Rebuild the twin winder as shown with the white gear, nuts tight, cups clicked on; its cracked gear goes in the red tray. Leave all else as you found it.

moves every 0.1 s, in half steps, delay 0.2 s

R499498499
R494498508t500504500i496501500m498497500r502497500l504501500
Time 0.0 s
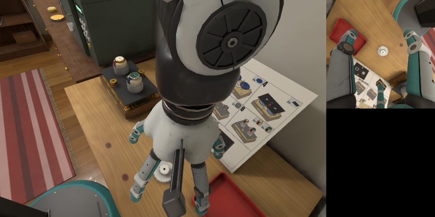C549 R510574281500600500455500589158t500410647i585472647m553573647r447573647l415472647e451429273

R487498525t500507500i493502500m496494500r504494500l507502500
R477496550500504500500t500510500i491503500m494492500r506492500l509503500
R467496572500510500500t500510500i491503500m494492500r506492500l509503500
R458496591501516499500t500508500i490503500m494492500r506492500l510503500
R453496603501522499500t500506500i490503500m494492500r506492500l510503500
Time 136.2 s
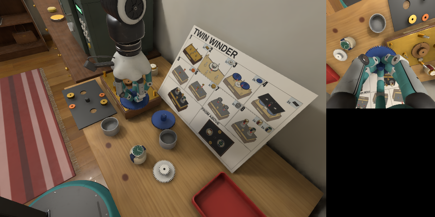C549 R484594333500600501561499579016t500485646i515495647m510513646r490513646l485495646e450439305

R501590486
R499570496i487503493m491491494r508491494l512505493
R497546497
R499520499
hold
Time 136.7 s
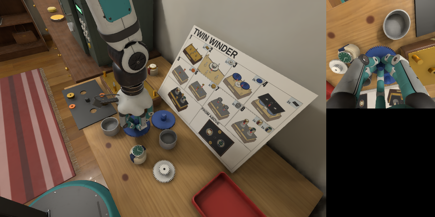C549 R484615329500600500561500580016t500485646i515495647m510513647r491513646l485495646e460455310

R500498497
hold
R500500497
R499508499
R499518499
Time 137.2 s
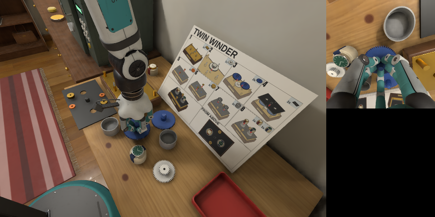C549 R484616329500600500561500580016t500485646i515495646m510513647r491513647l485495646e460455311

R500524497
R500522497t500506497i490502495m493492495r506492495l509503495
R500512497t500502499i497501498m498497498r502497498l503501498
Rt500499500i501500500m500501500r500501500l499500500
R499498499r500501500
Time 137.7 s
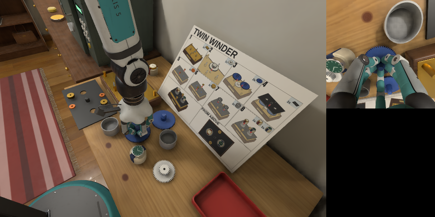C549 R484621329500600500561500580017t500484647i516495647m510513647r490513647l484495647e462460312

Rt500499500m500501500r500501500
Ri501500500m500501500r500501500l499500500
Rt500497500i503499500m502502500r498502500l497499500
Rt500494499i507497499m504506499r496505499l493498499
Rt500492500i507497500r495506500l493498500
Rl495498500
hold
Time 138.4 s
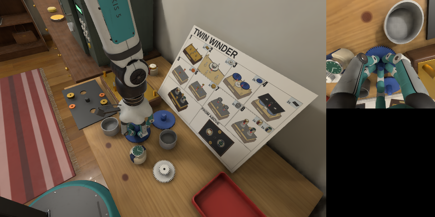C549 R484621329500600500561500580030t500477646i522493646m514519646r487519646l478493646e462460312

hold
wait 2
R500490497
R499480496
R497466497
R497450500t500498500i502500500m501502500r499501500l498500500
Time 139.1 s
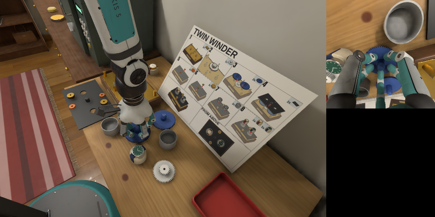C549 R485620329500600500561500580036t500474647i525492647m515521646r484521647l475492647e462458312

R497424511t500497500i503499500m502503500r499502500l497499500
R493404525
R486402550
R479416572
R475442595
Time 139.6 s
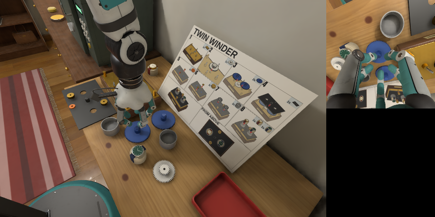C549 R483599335501600500561500579041t500471647i527491647m517523646r483523647l473491647e451443308

R471466606
R471488612
R471500612
R471512603
R473520591
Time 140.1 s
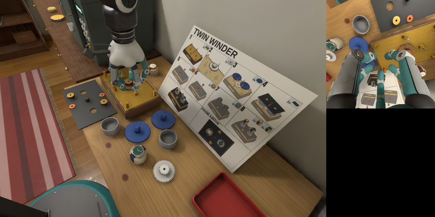C549 R475591363500600499561500579042t500471647i527491647m517524646r483523647l472491647e441443319

R484526560
R491526529
R497516508
hold
hold
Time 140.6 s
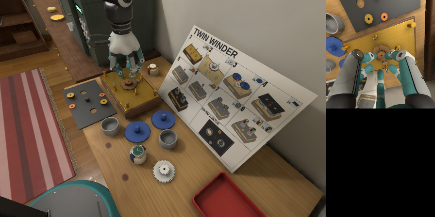C549 R471597378500600499561500579042t500471647i528491647m517524646r483523647l472491647e439452328

hold
hold
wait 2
R499514496
R499530496
R500540497
